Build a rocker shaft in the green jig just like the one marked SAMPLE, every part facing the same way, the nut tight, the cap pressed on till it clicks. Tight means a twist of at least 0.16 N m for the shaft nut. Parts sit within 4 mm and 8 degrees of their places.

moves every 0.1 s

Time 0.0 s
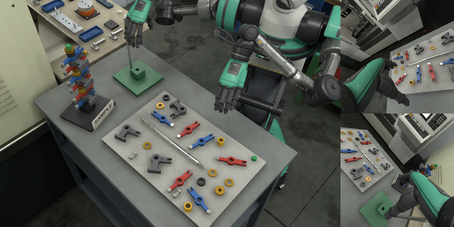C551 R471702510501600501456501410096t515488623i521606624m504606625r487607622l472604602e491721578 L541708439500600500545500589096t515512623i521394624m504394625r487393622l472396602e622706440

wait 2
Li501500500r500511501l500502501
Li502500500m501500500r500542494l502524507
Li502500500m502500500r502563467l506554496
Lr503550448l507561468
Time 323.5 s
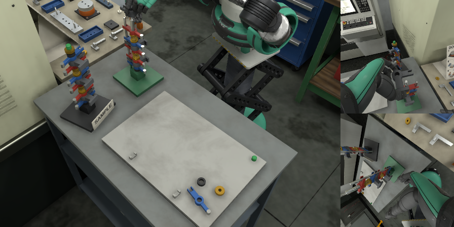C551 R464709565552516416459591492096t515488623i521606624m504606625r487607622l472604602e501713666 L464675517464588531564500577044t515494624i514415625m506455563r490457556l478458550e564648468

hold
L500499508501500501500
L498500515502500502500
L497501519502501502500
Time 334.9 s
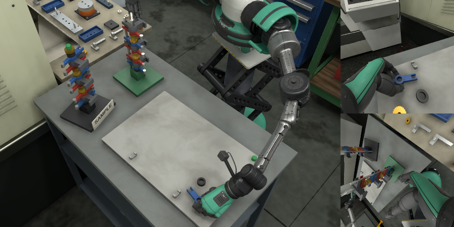C551 R464709565552516416459591492096t515488623i521606624m504606625r487607622l472604602e501713666 L519760369467588534571499570016t515476625i515433626m506457574r490460566l479461559e598701437

Lt500493498i500505498
Lt501487497i501510497m500500497r500500497l500500498
Lt501485496i502513496
Lt501488497i502511497m500500497l501500497
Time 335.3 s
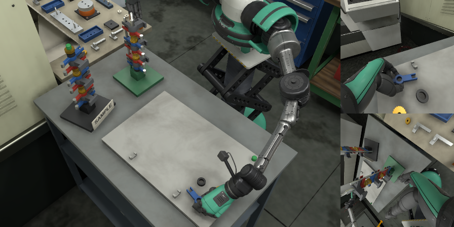C551 R464709565552516416459591492096t515488623i521606624m504606625r487607622l472604602e501713666 L519760369467588534571499570013t515473624i515434625m506457571r490460563l479460558e598702437

Lt500493498i501507498m500500497r500500497
L500493500t500494499i500506499m500500497l501499498
L500482500m500500497r500500497l500500498
L499471506m500500497r499499498l500500498
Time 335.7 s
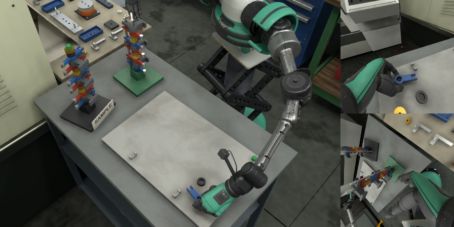C551 R464709564552516416459591492096t515488623i521606624m504606625r487607622l472604602e501713666 L519756369467588534571499570014t515474625i515433625m507457568r491460560l479460555e599700437

L495465516m500499498l500499498
L491465528500499500500r499499499
L488467539t500492498i501508498m500499499r500499498l500499499
L486470545500498500500t501491498i502510498m500500498l500500498
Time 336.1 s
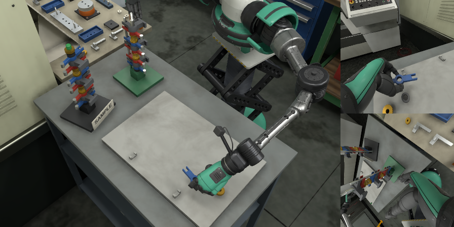C551 R464709565552516416459591492096t515488623i521606624m504606625r487607622l472604602e501713666 L515742382467588533570500571014t515474624i515433625m507455566r490458558l478459553e610695438

L485470547t501489497i502511497m500500498r500499498l500500498
L484470548501499500500t501488497i502512497m500500498r500499498
L484470548501499500500t501487496i501513496l500499499
L484470548501498500500t501487497r500499499
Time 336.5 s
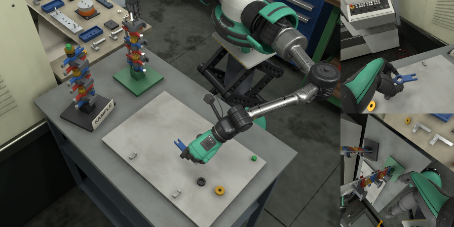C551 R464709565552516416459591492096t515488623i521606624m504606625r487607622l472604602e501713666 L509730402466588532568500573014t515473624i515434625m507456563r490457556l478458551e618694440

L485471548
Re500501500 L485471548500499500500m500499499e500492501
L484471547500499500500
L484470547501499500500
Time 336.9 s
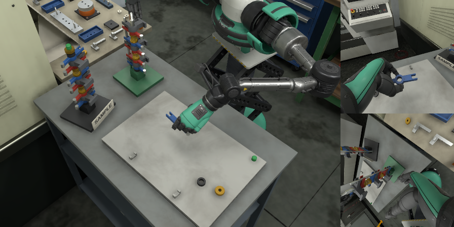C551 R464709565552516416459591492096t515488623i521606624m504606625r487607622l472604602e501713666 L502717421465588531566500575014t515474624i515434625m507455563r490457556l478458551e619692441

L485471547501499500500
L485470548501498500500
L485470547
L485471547500499500500e481478500
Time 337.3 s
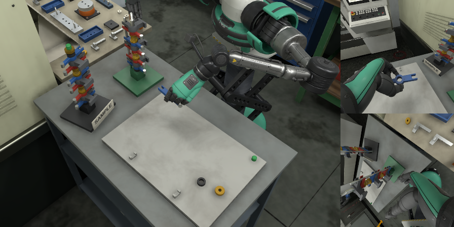C551 R464709565552516416459591492096t515488623i521606624m504606625r487607622l472604602e501713666 L496705441464588531564499576014t515474624i515434625m507455562r490457556l478458551e613687440

L485471548500499500500
L485470548500498500500
L484470547
L485471547501499500500
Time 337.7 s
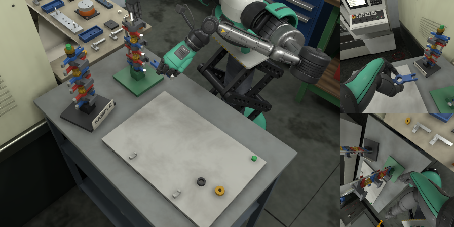C551 R464709565552516416459591492096t515488623i521606624m504606625r487607622l472604602e501713666 L489693461464588530563500578014t515474624i515434625m507455562r490457556l478458551e603676441

L485470547501498500500e470470510
L485470547e470467514
L484470547500499500500e470468517
L484473547500499500500e468471520
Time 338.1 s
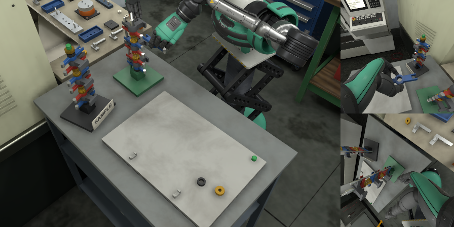C551 R464709565552516416459591492096t515488623i521606624m504606625r487607622l472604602e501713666 L483681481463588529561499579014t515474624i515434625m507455562r490457556l478458551e591663446

L481476546500499500500e467473522
L478481545500499500500e466475525
L475487543e465479527
L473493541e465484527
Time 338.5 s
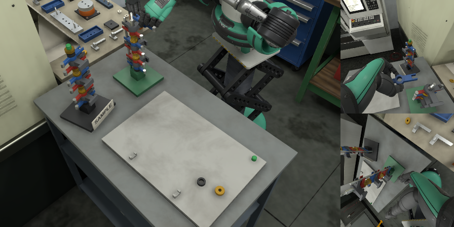C551 R464709565552516416459591492096t515488623i521606624m504606625r487607622l472604602e501713666 L475675497463589528560499580014t515474624i515434625m507455562r490457556l478458551e577653456

L470497538e466488527
L471502533
L476504527500499501500
L484502518
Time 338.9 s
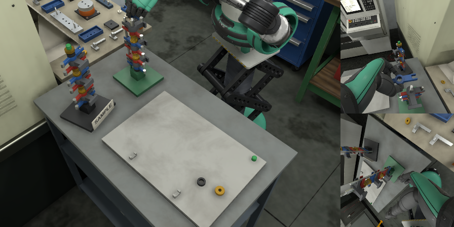C551 R464709565552516416459591492096t515488623i521606624m504606625r487607622l472604602e501713666 L462675512463589528559499581014t515474624i515434625m507455562r490457556l478458551e563649467

L493501508
hold
hold
hold
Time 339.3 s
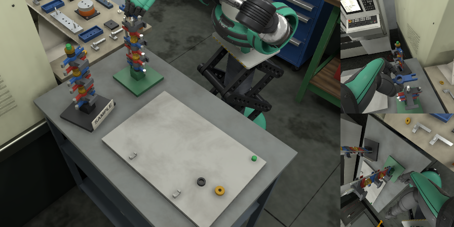C551 R464709565552516416459591492096t515488623i521606624m504606625r487607622l472604602e501713666 L461675513462588528559499581014t515474624i515434625m507455562r490457556l478458551e561649469

hold
hold
hold
hold
L500500507
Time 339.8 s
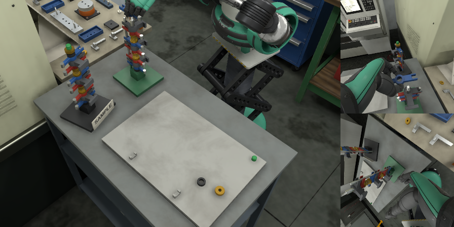C551 R464709565552516416459591492096t515488623i521606624m504606625r487607622l472604602e501713666 L461675513462588528559499581014t515474624i515434625m507455562r490457556l478458551e561649469

L499501515500501500500t501488497i502511497
L498502520500501501500
L498502518t501489497i502510497
L499505511e497498506
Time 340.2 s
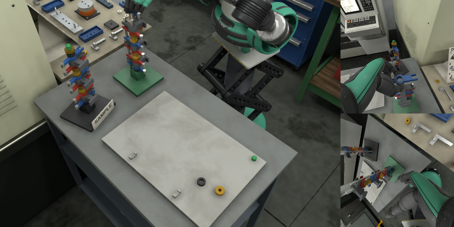C551 R464709565552516416459591492096t515488623i521606624m504606625r487607622l472604602e501713666 L460676521462588528560500580014t515474624i515434625m507455562r490457556l478458551e559649472

L500509503e500499501
L501513500i501510498
L501515499t501490498
L500516500
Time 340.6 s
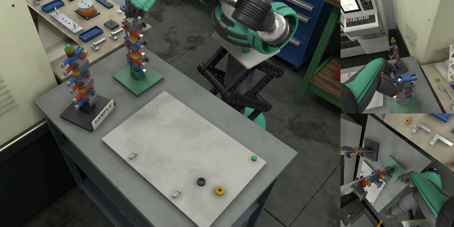C551 R464709565552516416459591492096t515488623i521606624m504606625r487607622l472604602e501713666 L460682521462588529560500580014t515473624i515434625m507455562r490457556l478458551e558649471

L500516500
L500515499
L501514498
L501508498t500491498i501509498
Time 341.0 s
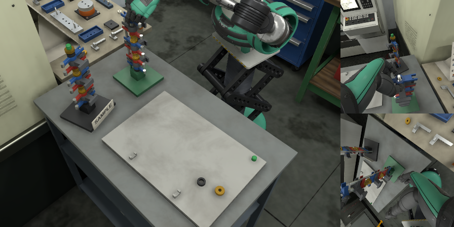C551 R464709565552516416459591492096t515488623i521606624m504606625r487607622l472604602e501713666 L460688520462588529560500580015t515474624i515434625m507455562r490457556l478458551e558651470

Lt500495499i501505499m500501501
Li501504499m500501503r500501502l501501502
Lm500501504r500501503
Ll501501503
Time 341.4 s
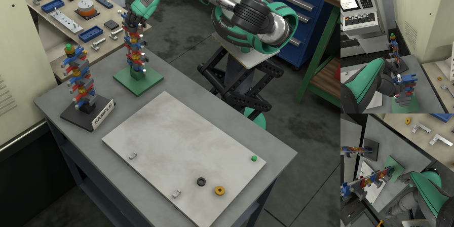C551 R464709565552516416459591492096t515488623i521606624m504606625r487607622l472604602e501713666 L460689520462588529560500580015t515474624i515433625m507456565r490458558l479459552e558651469

Lt501495499m500500502
hold
hold
L500503501
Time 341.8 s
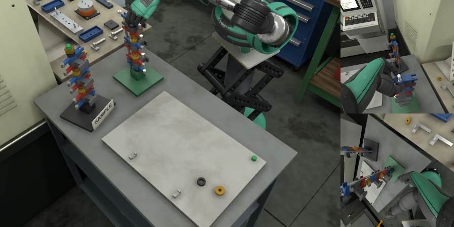C551 R464709565552516416459591492096t515488623i521606624m504606625r487607622l472604602e501713666 L460689520462588529560500580015t515474624i515433625m507456567r490458559l479459554e558651469

L500507501
L500509501
L500508500e500500500
L500505500e501499501
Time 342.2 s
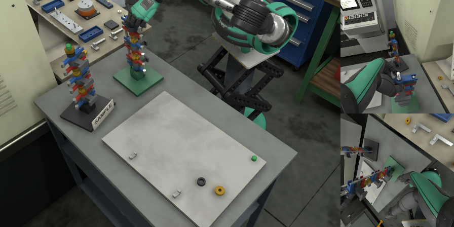C551 R464709565552516416459591492096t515488623i521606624m504606625r487607622l472604602e501713666 L460692521462588529560500580015t515474624i515433625m507456567r490458559l479459554e557652469

hold
hold
Lm500500501r500501501
hold
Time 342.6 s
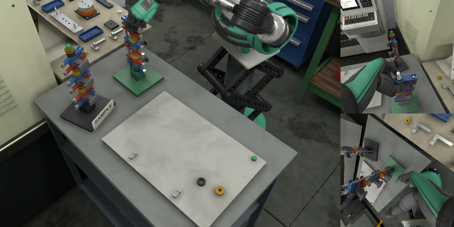C551 R464709565552516416459591492096t515488623i521606624m504606625r487607622l472604602e501713666 L460692521462588529560500580015t515474624i515433625m507456567r490459560l479459554e557652470

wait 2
Lt500496499
Lt500498500i500502500
Lt500501500i500499500
Li500499500
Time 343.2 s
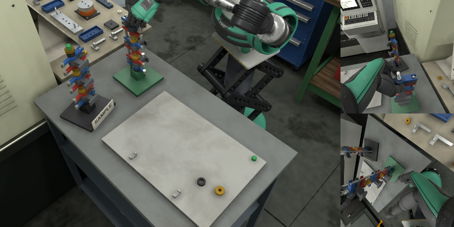C551 R464709565552516416459591492096t515488623i521606624m504606625r487607622l472604602e501713666 L460692521462588529560500580016t515475625i515432626m507456568r490459560l479459554e557652470

Lt500502500i500498500
Lt500502500i500498500
L500500500t500504500i500496500
Lt500508500i500492500m500500502r500500502l500500502
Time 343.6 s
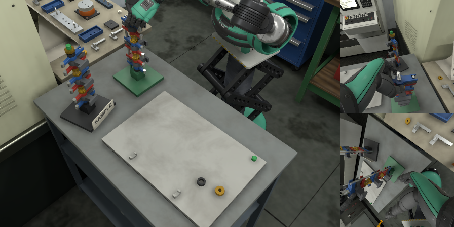C551 R464709565552516416459591492096t515488623i521606624m504606625r487607622l472604602e501713666 L460692521462588529560500580021t515478624i515429626m507456568r490459560l479459554e557652470

Lm500501505
Lr500500502l500500503
Lm500500504r500500502
Lr500500502
Lr500500502l500501501
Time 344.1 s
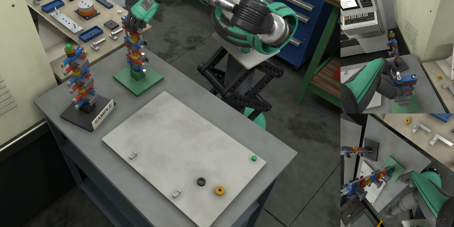C551 R464709565552516416459591492096t515488623i521606624m504606625r487607622l472604602e501713666 L460692521462588529560500580030t515484624i515423626m507456574r490459564l478460558e557652470

Lr500500502
Ll500501501
Lr500501501
Lr500501501l501500501
L504492498
L509482494
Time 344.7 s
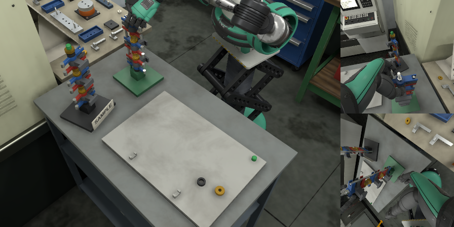C551 R464709565552516416459591492096t515488623i521606624m504606625r487607622l472604602e501713666 L461690520462588529560500580030t515484624i515423626m507456574r490460566l479461559e558651469

L518478486
L528480478
L534488469500501500500e536502473
L534499462500502499500e540509469
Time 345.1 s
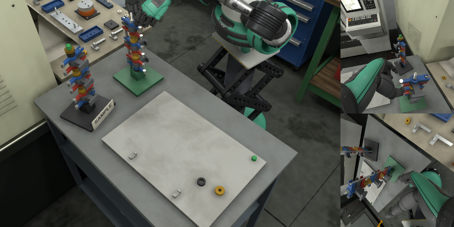C551 R464709565552516416459591492096t515488623i521606624m504606625r487607622l472604602e501713666 L471684512461588529560500580030t515484624i515423626m507456574r490460566l479460559e568651462

L530512457500502499500e538518468
L524521453500503499500e538525468
L520525452500503499500e538529470
L519527452500503499500e538531474
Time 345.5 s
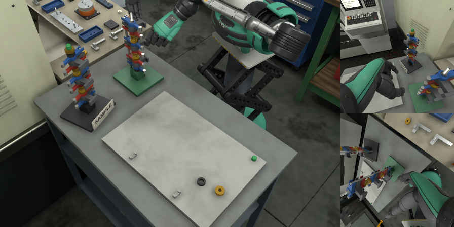C551 R464709565552516416459591492096t515488623i521606624m504606625r487607622l472604602e501713666 L481691493463588530563500578030t515484624i515423626m507456574r490460566l479460559e585660449

L520527453500504500500e538533479
L520526453500504500500e539533483
L520526452500503500500e537533488
L520526452500503500500e537533492
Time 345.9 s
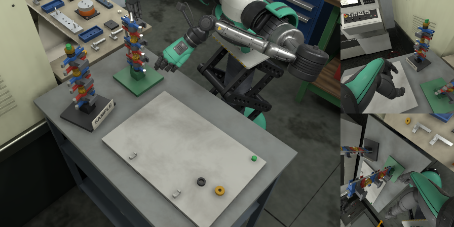C551 R464709565552516416459591492096t515488623i521606624m504606625r487607622l472604602e501713666 L490702473465588532567500574030t515484624i515423626m507456574r490460566l479460559e601674441

L520527452500503499500e536533495
L520526452499503499500e532529499
L520526452499503500500
L520526452500503500500
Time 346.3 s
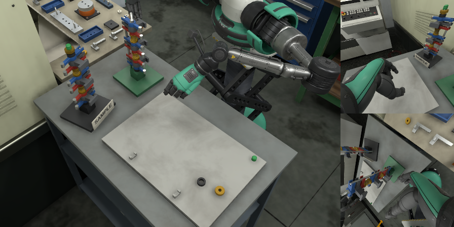C551 R464709565552516416459591492096t515488623i521606624m504606625r487607622l472604602e501713666 L499715451467588534571500570030t515484624i515423626m507456574r490460566l479460559e615687440

L520527452500503500500
L520526452500503500500
L520526453500503500500
L519526453499503500500
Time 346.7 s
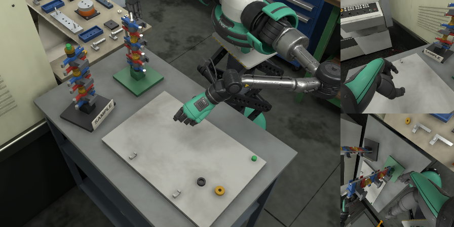C551 R464709565552516416459591492096t515488623i521606624m504606625r487607622l472604602e501713666 L507726431468588536574499567030t515484624i515423626m507456574r490460566l479460559e624695443

L519526452499503500500
L520526452500504500500
L520526452500503500500
L520526452499503500500
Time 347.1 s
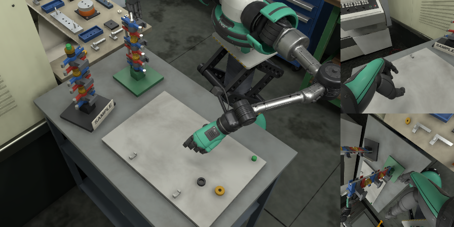C551 R464709565552516416459591492096t515488623i521606624m504606625r487607622l472604602e501713666 L516737411470588537577499563030t515484624i515423626m507456574r490460566l479460559e626698443

L520526452499503500500
L520526453499503499500
L517523459499503499500
L513518468499502500500e486495494
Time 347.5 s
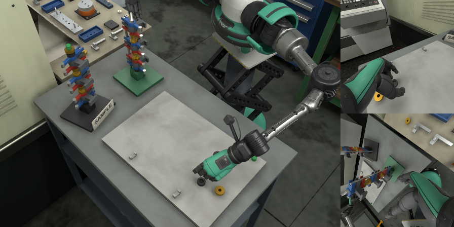C551 R464709565552516416459591492096t515488623i521606624m504606625r487607622l472604602e501713666 L523747392472588538580499560030t515484624i515423626m507456574r490460566l479460559e622697442

L508510481
hold
hold
hold
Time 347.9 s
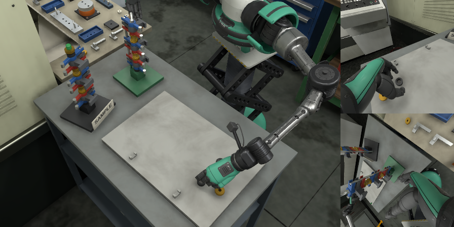C551 R464709565552516416459591492096t515488623i521606624m504606625r487607622l472604602e501712666 L525748389472588538580500560030t515484624i515423626m507456574r490460566l479460559e620696441

hold
hold
L500500500500501500500
hold
L500500500
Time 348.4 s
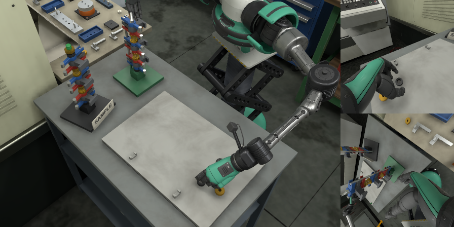C551 R464709565552516416459591492096t515488623i521606624m504606625r487607622l472604602e501712666 L525749389473588538581500559030t515484624i515423626m507456574r490460566l479460559e619696441

hold
hold
L498506498
L494514495
L493519494
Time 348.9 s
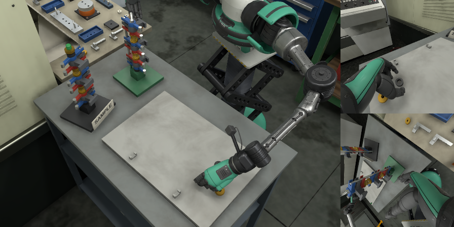C551 R464709565552516416459591492096t515488623i521606624m504606625r487607622l472604602e501712666 L523751388473588538581500559030t515484624i515423626m507456574r490460566l479460559e617696440

L495520495
L498519497
L500517499
L501511500
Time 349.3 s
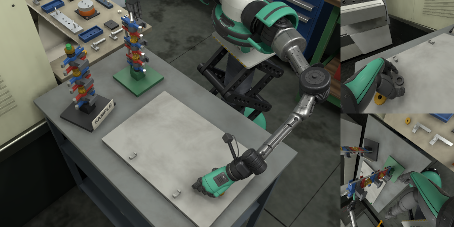C551 R464709565552516416459591492096t515488623i521606624m504606625r487607622l472604602e501712666 L522760387473588538581500559030t515484624i515423626m507456574r490460566l479460559e613697439

hold
L500501500t500499500
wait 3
Li499500500
hold
hold
Lt500495500i500504500
Li500505500
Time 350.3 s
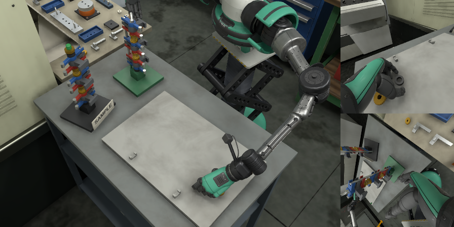C551 R464709565552516416459591492096t515488623i521606624m504606625r487607622l472604602e501712666 L522760387472588538581500559029t515484625i515423626m507456574r490460566l479460559e613698439

Lt500495500i500506500
Lt500495500i500506500
Li500507500
Lt500495500i500507500
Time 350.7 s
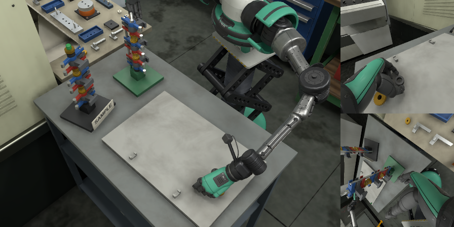C551 R464709565552516416459591492096t515488623i521606624m504606625r487607622l472604602e501712666 L522760387472588538581500559021t515478625i515427626m507456574r490460566l479460559e613698439

Lt500495500i500508499
Lt500495500i500509499
Lt500495499i501508499
Lt500497499i501504499
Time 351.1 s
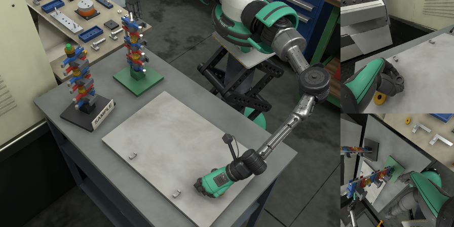C551 R464709565552516416459591492096t515488623i521606624m504606625r487607622l472604602e501712666 L522760387472588538581500559015t515474625i515433626m507456574r490460566l479460559e613698439

Lt500493498i501508498m499500499r500500499l500500499
Lt500489497i501512496m500500497r500500497l500500497
L501497501t500488497i501513496
L501487501m500500497r500500497
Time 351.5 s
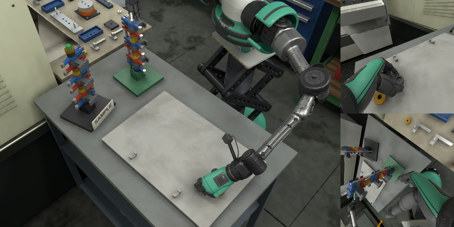C551 R464709565552516416459591492096t515488623i521606624m504606625r487607622l472604602e501712666 L522760387473588538581500559014t515474624i515434625m507456572r490460564l479460557e613698439

L499474502t501491498i501509498m500500497r500500497l501500498
L495466511t501495499i501505499m500500497r500500497l500499498
L490463522500501500500t501494499m500500497r500500497l500500498
L486464533500502500500i501506499m500500497r500499498l500499498
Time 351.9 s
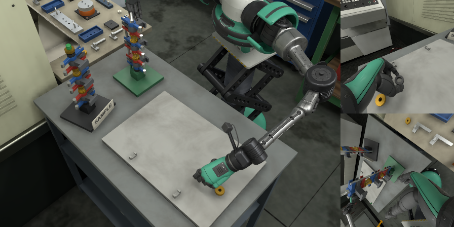C551 R464709565552516416459591492096t515488623i521606624m504606625r487607622l472604602e501712666 L520748391473588538581500559014t515474624i515434625m507456568r490460560l479460555e618696440

L483467540501503500500t501493499i501507499
L482468544501503500500t501492498i501509498m500500498r499499499
L482468544500503500500t501491498i501510498m500499498r499499498l500499499
L482467544500503500500t501489498i502511497m500499498l500499498
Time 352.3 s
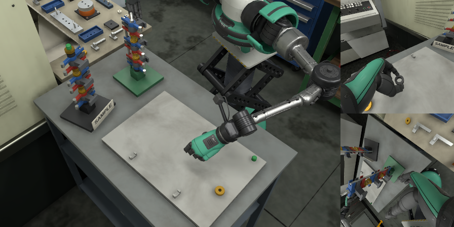C551 R464709565552516416459591492096t515488623i521606624m504606625r487607622l472604602e501712666 L513734409474588539583500556014t515474624i515434626m507456565r490459559l479459553e622695442

L482468544501503500500i502512497m500499498r500499498
L481468544501503500500t501488497
L481468544500503500500r500499499l500500499
Re500500501 L482468545500503500500r500499499e489487498
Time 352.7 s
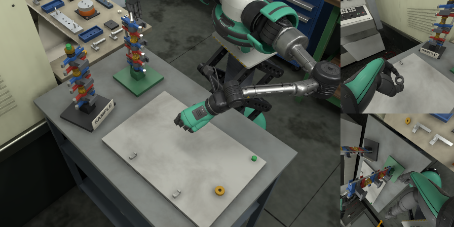C551 R464709565552516416459591492096t515488623i521606624m504606625r487607622l472604602e501712666 L505721427476588540585500552014t515473624i515434626m507455563r490458557l478458551e620693441

L482468544501503500500
L482467543500503500500
L482468544500503500500
L482468544501503500500
